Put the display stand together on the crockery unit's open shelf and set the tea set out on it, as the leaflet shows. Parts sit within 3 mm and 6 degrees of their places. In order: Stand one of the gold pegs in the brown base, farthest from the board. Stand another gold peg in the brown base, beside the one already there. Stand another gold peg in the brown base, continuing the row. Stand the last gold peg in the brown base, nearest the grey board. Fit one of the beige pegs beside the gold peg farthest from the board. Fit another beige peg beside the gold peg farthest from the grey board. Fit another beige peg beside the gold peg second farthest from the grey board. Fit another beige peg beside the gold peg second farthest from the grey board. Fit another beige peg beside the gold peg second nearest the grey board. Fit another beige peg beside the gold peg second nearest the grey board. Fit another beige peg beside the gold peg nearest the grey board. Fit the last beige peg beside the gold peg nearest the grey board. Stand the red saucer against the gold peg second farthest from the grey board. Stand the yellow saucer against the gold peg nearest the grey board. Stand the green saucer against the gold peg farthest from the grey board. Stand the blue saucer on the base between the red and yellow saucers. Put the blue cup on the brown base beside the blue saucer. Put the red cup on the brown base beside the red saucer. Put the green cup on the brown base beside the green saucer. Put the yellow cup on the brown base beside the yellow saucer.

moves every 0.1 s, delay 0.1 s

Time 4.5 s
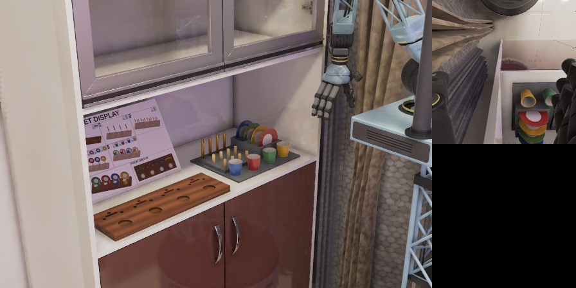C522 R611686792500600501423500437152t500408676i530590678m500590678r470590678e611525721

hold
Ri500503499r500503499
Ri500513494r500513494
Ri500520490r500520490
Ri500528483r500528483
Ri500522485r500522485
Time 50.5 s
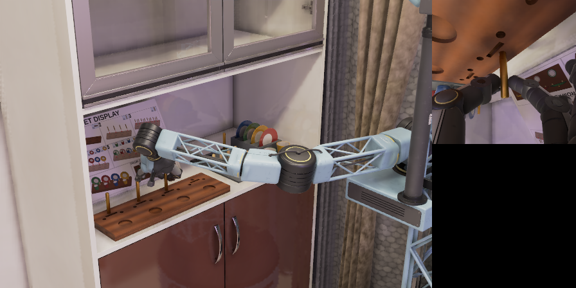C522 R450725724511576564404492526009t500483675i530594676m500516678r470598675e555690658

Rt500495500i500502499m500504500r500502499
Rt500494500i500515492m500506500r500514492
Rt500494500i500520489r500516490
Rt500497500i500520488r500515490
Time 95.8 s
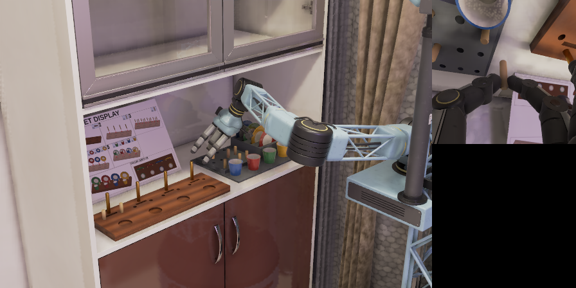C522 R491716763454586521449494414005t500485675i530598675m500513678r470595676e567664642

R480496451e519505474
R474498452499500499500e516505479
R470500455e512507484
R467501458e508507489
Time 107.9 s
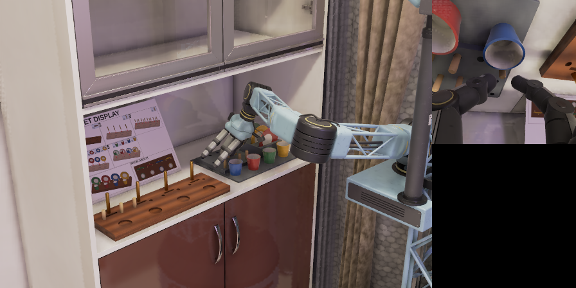C522 R506724771463591520441494419020t500477676i530625657m500521678r470625657e565662646

hold
hold
R499503501
R497508502
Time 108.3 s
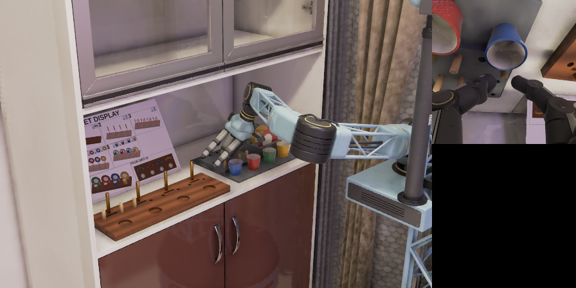C522 R506725772463591520441494420020t500477676i530625657m500521678r470625657e565662646

R495512503
R495513503e496511501
R496511503
R497508502
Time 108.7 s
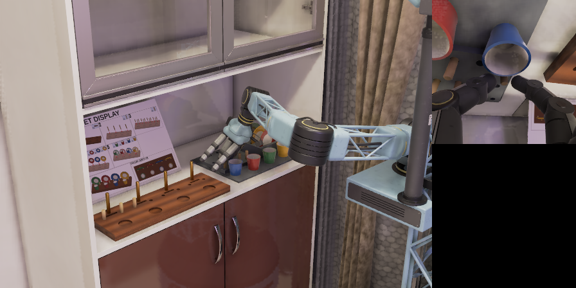C522 R504730773463591521441494420020t500477676i530625657m500521678r470625657e563665648

R498504501
R499502500
hold
hold
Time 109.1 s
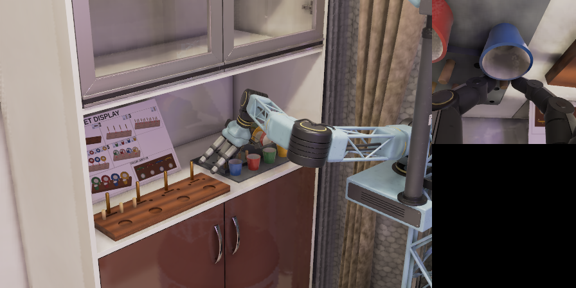C522 R504731773463591520441494420020t500477676i530625657m500521678r470625657e563666648

Rt500503500m500497500
Rt500504500m500495500
Rt500504500
Rt500504500m500495500
Rt500504500m500495500
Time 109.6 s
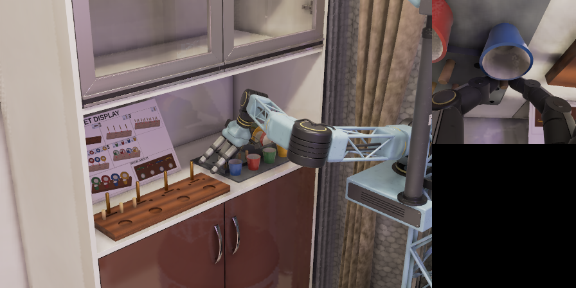C522 R504731773463591520441494420012t500481676i530625657m500516678r470625657e563666648

Rt500504500m500495500
Rt500501500m500499499
Rt500508497i500496503m500487494r500498502
Rt500515493i500493506m500475487r500494505
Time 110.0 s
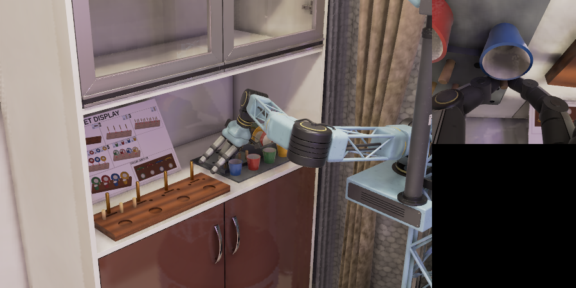C522 R504731773463591520441494420008t500483676i530624657m500514678r470624657e563666648

Rt500520490i500493506m500469483r500492507
Ri500492506m500470484r500492506
Rt500520491i500492506m500470484r500492506
Rt500519491i500492506r500492506
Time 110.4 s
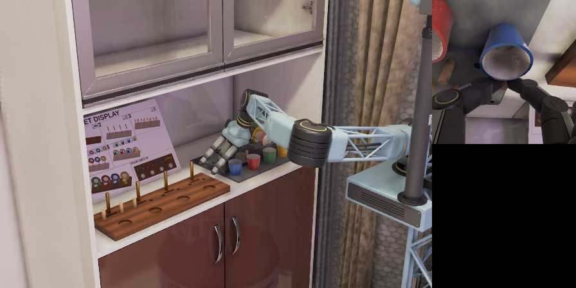C522 R504731773463591520441494420005t500484675i530615665m500513677r470615665e563666648

Ri500492505r500492505
Ri500492505r500492505
R501496500i500492505r500494504
R500490500i500492505r500493504
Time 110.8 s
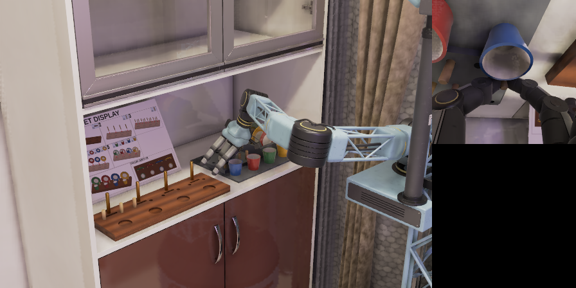C522 R504731773463591520441494420005t500484675i530605671m500513677r470606671e563665648

R500485499i500492504
R499483498i500495502r500497502e503494497
R495481492501501500500i500497501r500497501e506495493
R488481482500502500500i500497501e509498487
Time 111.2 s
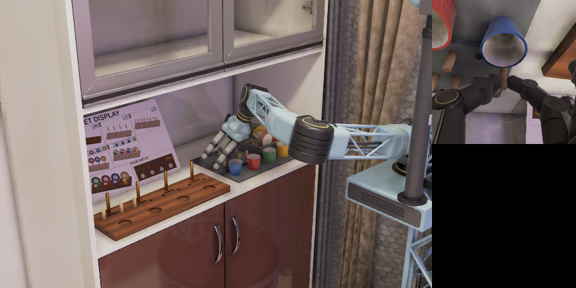C522 R503724772463590521441494420005t500484675i530597675m500513677r470601674e565662647

R481482471500503500500e513500481
R476485465500503500500r500497501e515502478
R472490460500504501500r500496502e515506478
R469495458500504501500e514509479
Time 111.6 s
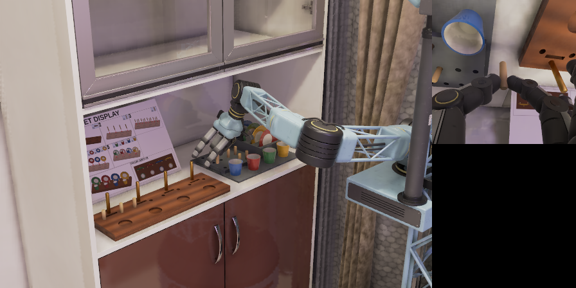C522 R493717758464590523437494423005t500484675i530595676m500513677r470597675e570663639

R467498457500503501500e511511483
R466500459500503500500e508511487
R465502460499503500500e506514489
R464502461499503501500e504513492
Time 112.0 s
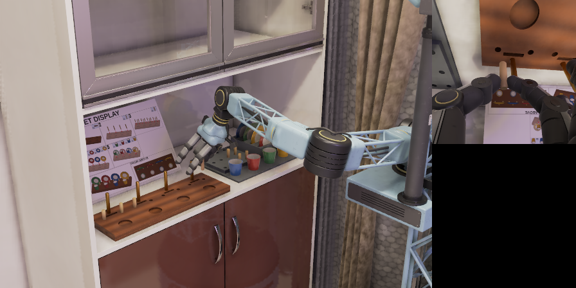C522 R479717740465590525432494426005t500484675i530595676m500513677r470595677e574669632

R463501462500503501500e502511495
R462498462500503501500e499508499
R461499464500503500500e496508503
R459499465500503501500e492509507
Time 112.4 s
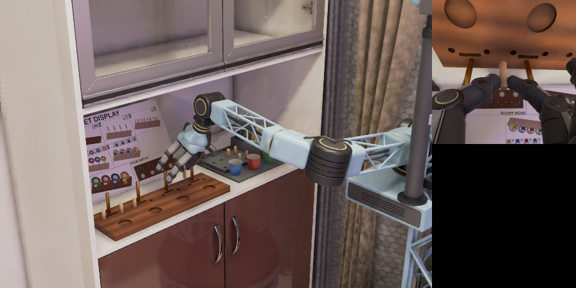C522 R463717724467590527429495430005t500484675i530595676m500513677r470595677e573673632

R459501466500504501500e491508509
R461504467499504501500e488510512
R465510472499504500500e487511514
R468514476499503500500e488512514
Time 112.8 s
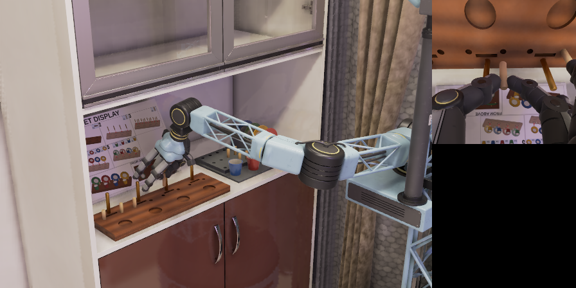C522 R446719710469590529424495435005t500484675i530595676m500513677r470595677e569678637

R476515482500502501500
R486515489500501501500
R494511496499501501500
hold
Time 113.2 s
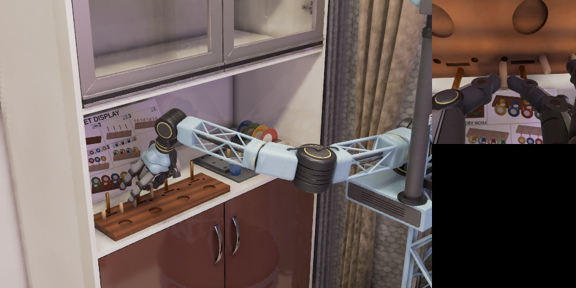C522 R439725705470590530422495437005t500484675i530595676m500513677r470595677e566681640

R500500500
hold
hold
R501501501
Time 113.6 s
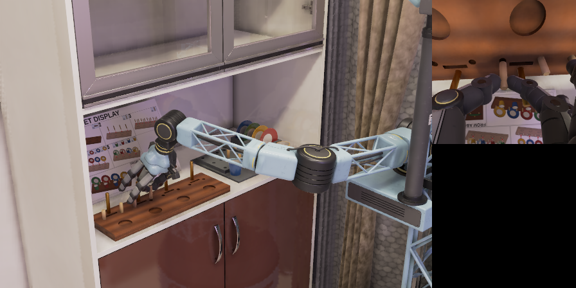C522 R439726705469590530422494437005t500484675i530595676m500513677r470595677e566681640

R501503500
R500504500
R500505500
R501505500
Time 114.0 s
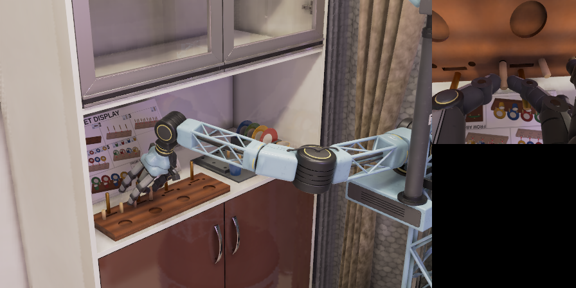C522 R439727705469590530422494437005t500484675i530595676m500513677r470595677e566682640

R501506500
R500506500
R500506500
R501505500
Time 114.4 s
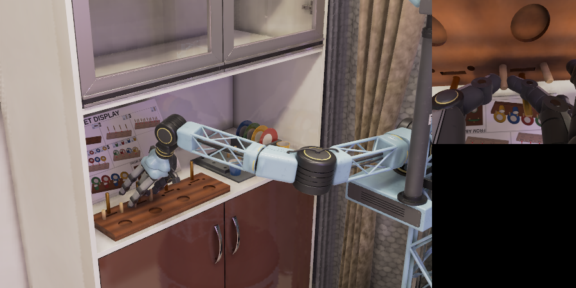C522 R439730705469590530422494437005t500484675i530595676m500513677r470595677e566683640

R501505500
R500505500
hold
hold
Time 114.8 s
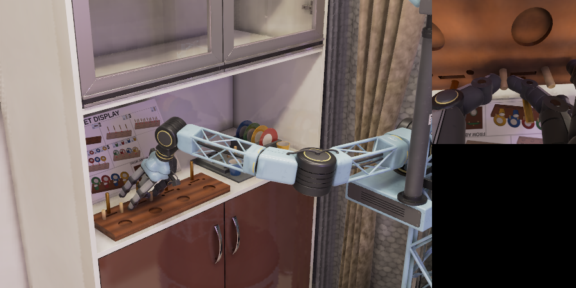C522 R439731705469590530422494437005t500484675i530595676m500513677r470595677e566684639

Rt500517492m500472486
Rt500508497m500487495
Rt500499500m500499500
Rm500501500
Rt500499500
hold
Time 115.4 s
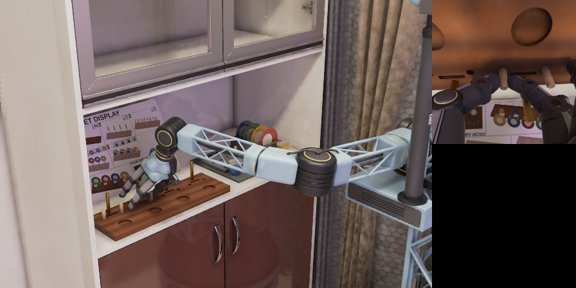C522 R439732704469590530422494437009t500482675i530595676m500515678r470595677e566684639

Rt500498500m500501500
Rt500495500i500505497m500506500r500505497
Rt500493500i500515492m500507500r500517491
Ri500517491r500519489
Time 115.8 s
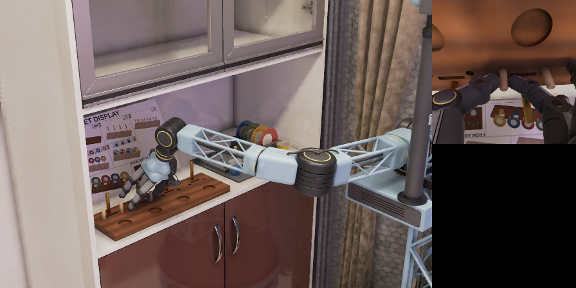C522 R439732704469590530422494437015t500480675i530597675m500518678r470597675e566684639

Rt500498500i500521487r500518488
R502496499i500514490m500501500r500513490e502502498
R504490497i500511491r500511491e502499497
R505486496t500500501e504493496
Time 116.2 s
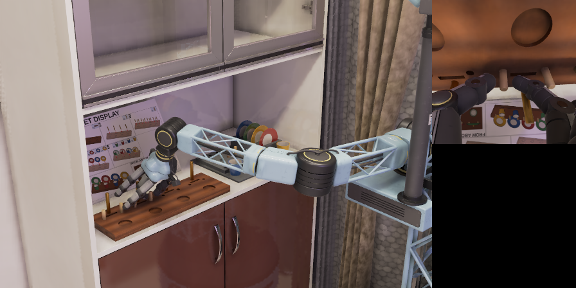C522 R439731704469590530422494437022t500476675i530620661m500522678r470618662e567684639

R506484496r500505496e505491495
R512485502499502500500i500505496e505495494
R518483509499505500500
R527486519499508500500
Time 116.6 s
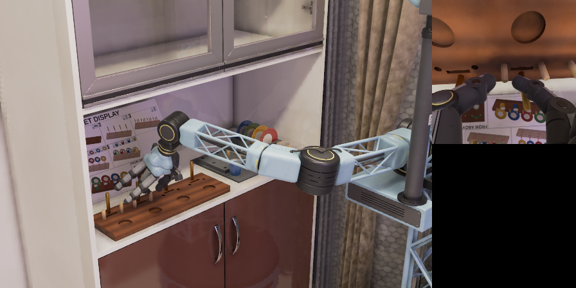C522 R444724705470591530420493440023t500476676i530623658m500522678r470625657e569681636

R535487527500511501500t500501500e509493489
R539490534499512501500t500502500m500498500e510498489
R540492536499511500500t500505498i500498502m500493498r500496503e506499493
R540495539499511500500t500501500i500500499m500499500r500499500e505497495
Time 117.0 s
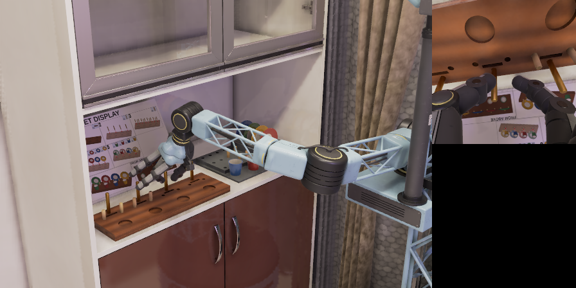C522 R458719715472590532413491451021t500477676i530625657m500521678r470625657e573679632

R540498539499511500500r500501499e503498497
R540500540499510500500i500501499e501500499
R539501541499510500500i500505496e499500501
R538501541500510500500i500505496e498501502
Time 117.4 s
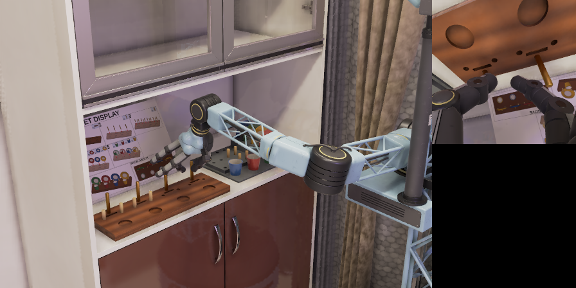C522 R474719732476591534407489465019t500478676i530621660m500520678r470625656e574678631

R537500540500509501500i500502498e497501503
R537500541500509501500e494500507
R538499542500510500500i500501499e494499507
R537498541501511499500e491499511
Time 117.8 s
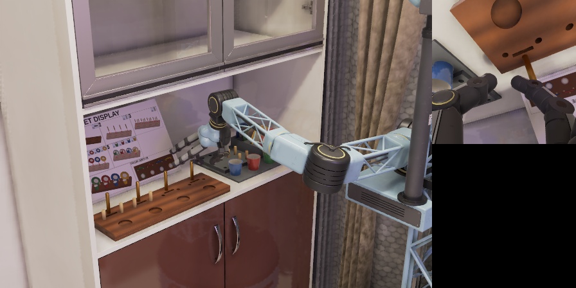C522 R490719749479591536403487477019t500478676i530622659m500520678r470625656e572677633

R536498541501511499500e490499512
R535499542500512499500e487500516
R535500543499512499500e484499521
R535502543498513498500e482498525
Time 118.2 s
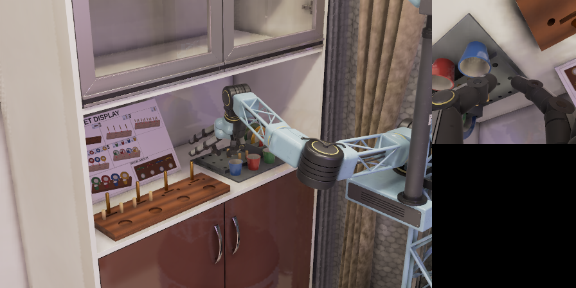C522 R506718767486591539401487494019t500478676i530624658m500520678r470625656e567676640

R534503542497513497500e480499529
R531506540497513496500e480499531
R527509536497512496500e482501529
R520511527498509497500e486502524
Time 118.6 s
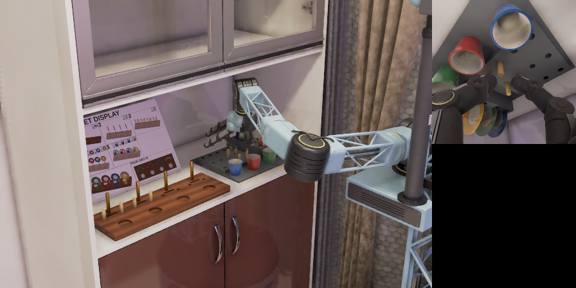C522 R520720784497593537401492513019t500478676i530624658m500520678r470625656e559675652

R513511519498505498500e490502518
R506507510499502499500
hold
hold
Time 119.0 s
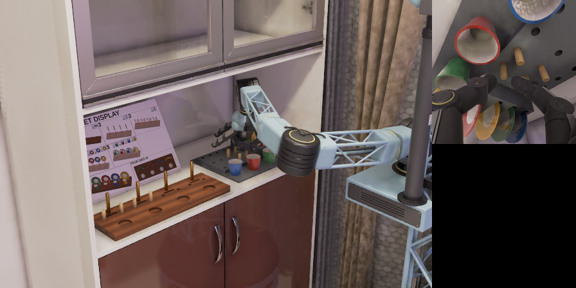C522 R524724791501594534402494520019t500478676i530624658m500520678r470625656e556676657

hold
hold
R500505502
R500511504
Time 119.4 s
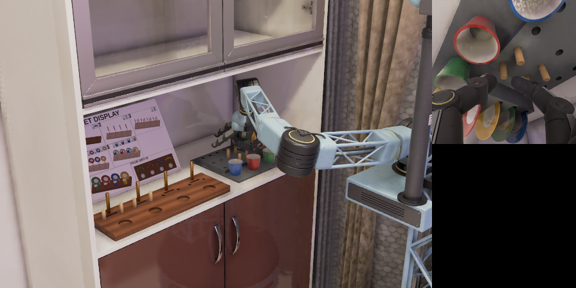C522 R524725791501594534402494519019t500478676i530624658m500520678r470625656e556676657

R501514506
R501513505e497510504
R500510504e498508502
R500507503e499507500
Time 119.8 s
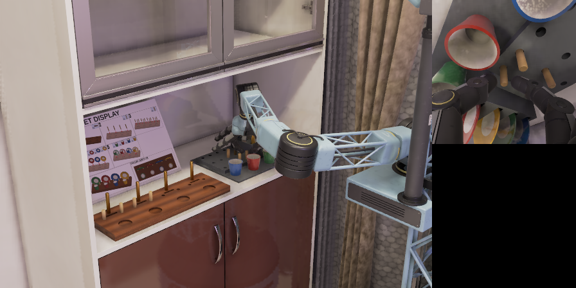C522 R524730793501594534402494519019t500478676i530624658m500520678r470625656e555679658

R501503502e499501502
hold
hold
R500500500t500502500i500501499m500499500
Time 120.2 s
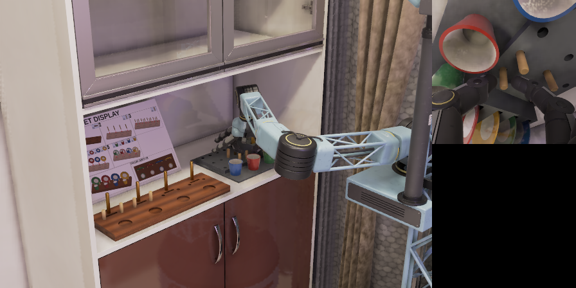C522 R524731793501594534402494519019t500478676i530624658m500520678r470625656e555680659

Rt500505500m500496500
hold
Rt500505500m500496500
Rt500505500m500496500
Rt500505500m500496500
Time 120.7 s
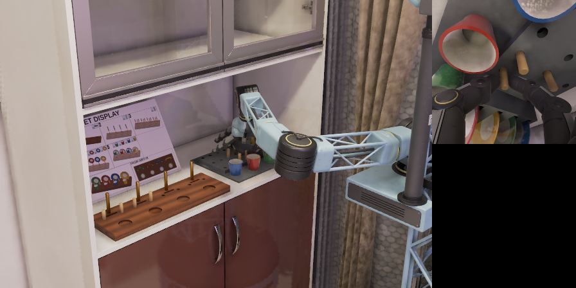C522 R524731793501594534402494519010t500483676i530623659m500516678r470625656e555680659

Rt500503499m500496499r500499501
Rt500510495i500499501m500483493r500494505
Rt500518491i500495504m500472486r500493506
Rt500520490i500491507m500469483r500493506
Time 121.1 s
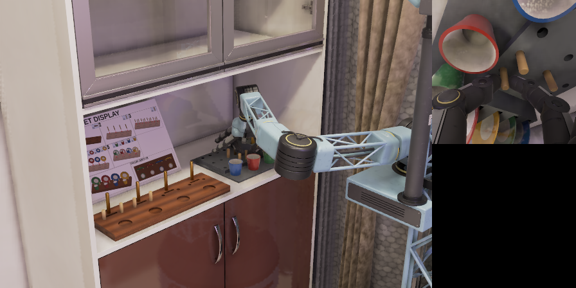C522 R524731793501594534402494519006t500485675i530621660m500515677r470621660e555680659

Rt500520490i500491507m500469483r500492506
Ri500492506m500469484r500492506
Ri500492505r500492506
Ri500492505r500492505
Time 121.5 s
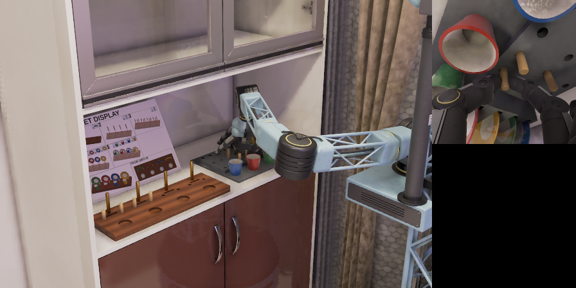C522 R524731793501594534402494519005t500486675i530609669m500514677r470611668e555680659

Ri500493505r500492505
R500499500i500492505r500492505
R500493500i500495503r500492505
R501487500i500501499r500493504
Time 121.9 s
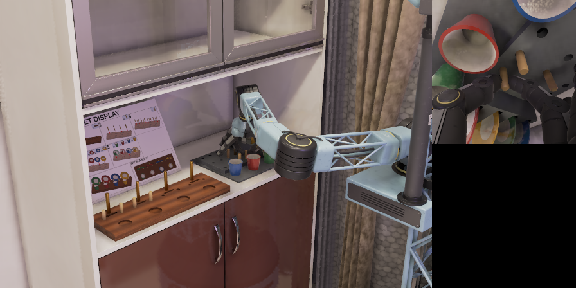C522 R524730793501594534402494519005t500486675i530601674m500514677r470603673e555679659

R501482500i500501499r500496502
R499480498501501500500i500499500e501493500
R496477491e504498492
R493476482503502500500i500497502r500498500
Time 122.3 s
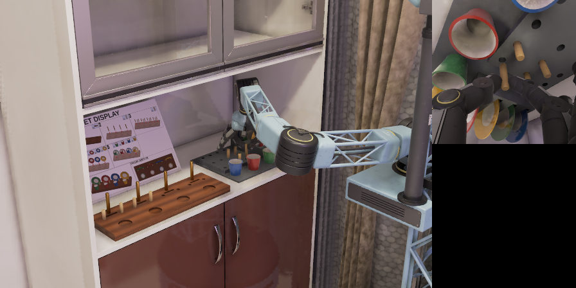C522 R524721791502593536402494520005t500486675i530601674m500514677r470598675e556676658

R486482474504503501500i500496502
R480490469505504501500i500497501r500497501e513513474
R471497466505505501500e511520478
R463499465506506501500i500499500e509523482
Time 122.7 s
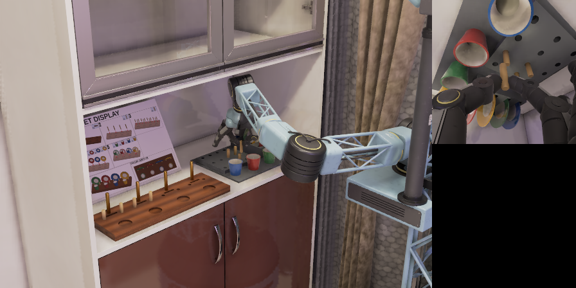C522 R516717779502591542404491525005t500486675i530597675m500514677r470595676e561680648

R459498467506505501500i500497501e506520488
R457497469505505501500e503515494
R456497468504504501500e500510496
R457497466503504501500e500508499
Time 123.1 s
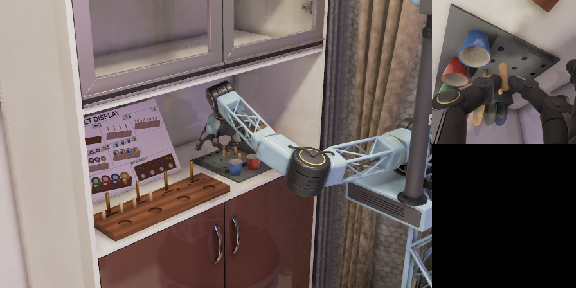C522 R498716766506587549406488532005t500486675i530595676m500514677r470595676e562687645

R460496461503504501500e500507498
R464497459503504501500e501505497
R468500456502503500500
R472499454501503500500e501500497
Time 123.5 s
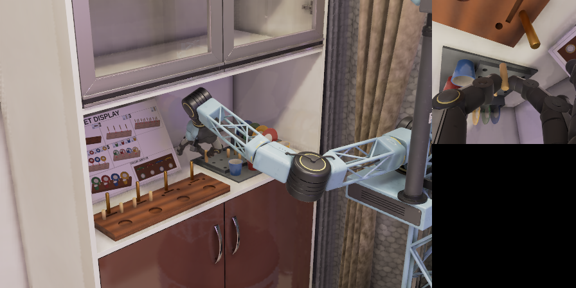C522 R482715748509585552408486537005t500486675i530595676m500514677r470595676e563690644

R475499454499503500500
R475501454498503500500e497495503
R472501455497504500500e494492509
R468504457495504500500e489488517
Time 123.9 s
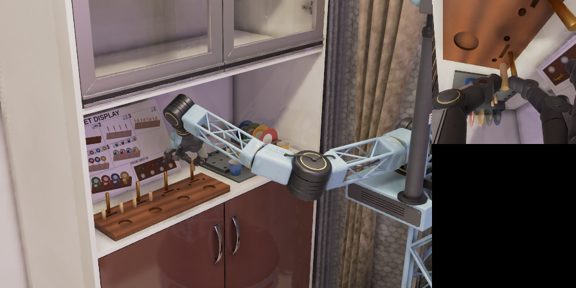C522 R471715729512585551410487542005t500486675i530595676m500514677r470595676e562688645

R462505464492504501500e482481529
R459506472490505502500e478478540
R460512482489505502500e478482547
R463516488489503502500e478485549
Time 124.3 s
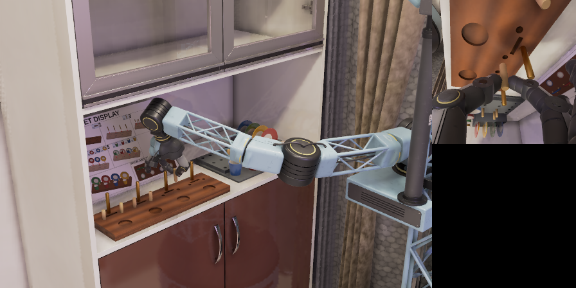C522 R454718716515590541414492550005t500486675i530595676m500514677r470595676e554681660

R475518495491502502500e486493535
R488517499494501502500e493501516
R496511500
hold
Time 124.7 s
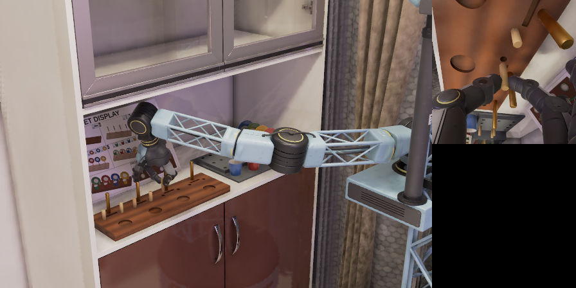C522 R447725714514593533415495552005t500486675i530595676m500514677r470595676e550680670

R500499501499500501500
hold
hold
R501502501502500501500
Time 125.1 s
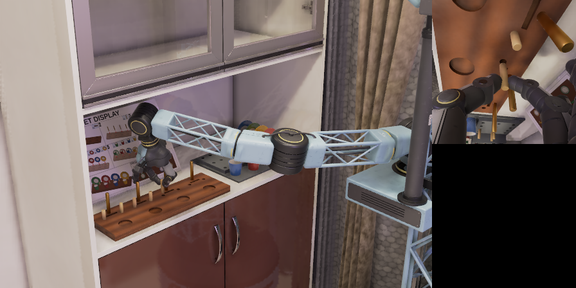C522 R447725714514594532415494552005t500486675i530595676m500514677r470595676e550680670

R501504500504500503500
R502506499505500503500
R502505499504500502500
R501506501
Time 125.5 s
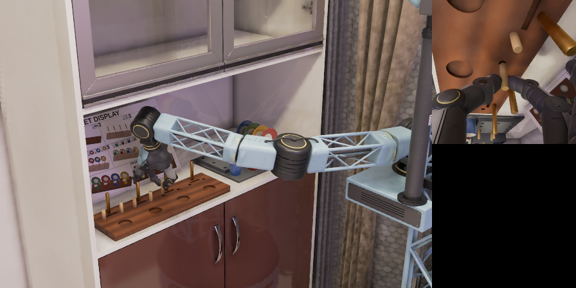C522 R448727714510592537415488552005t500486675i530595676m500514677r470595676e552683664

R500506500
R500506500
R500505500
R500505500
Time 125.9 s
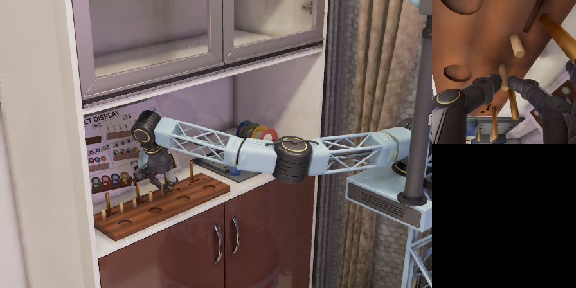C522 R448730714510592538415488552005t500486675i530595676m500514677r470595676e552685663

R500505500
R501506500
R501505500
hold
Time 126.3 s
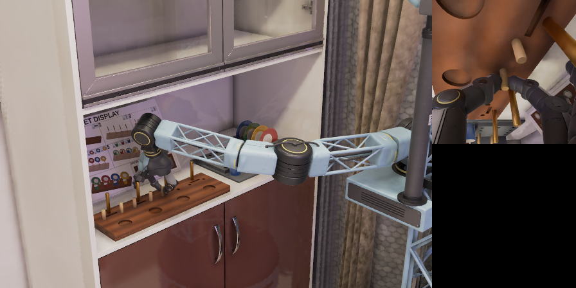C522 R448732714510592538415488552005t500486675i530595676m500514677r470595676e552686662

R500501501
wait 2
Rt500512495m500480491
Rt500502499m500496499
Rt500499500m500501500
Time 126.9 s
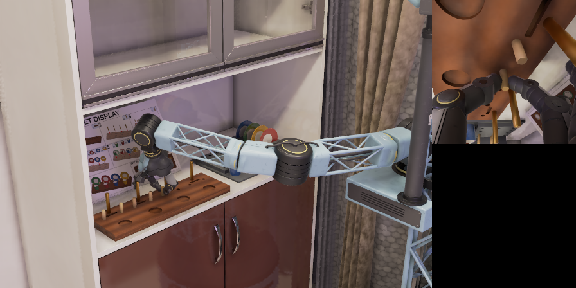C522 R448732714510592538415488552005t500486675i530595676m500515677r470595676e552686663

hold
Rt500499500
Rt500499500m500500499
Rt500496500m500503500
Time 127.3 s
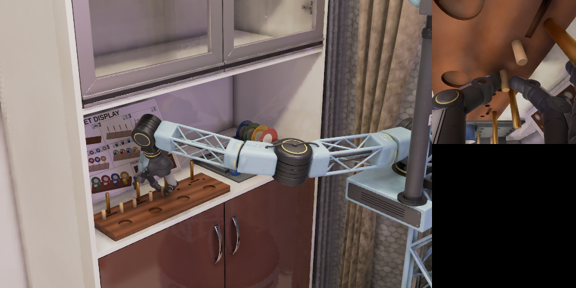C522 R448732714510592538415488552009t500484675i530595676m500517678r470595676e552686663

Rt500493500i500514493m500505500r500513493
Rt500493500i500517491m500505500r500520489
Ri500517490m500502500r500522486
R500497499i500516489r500517488
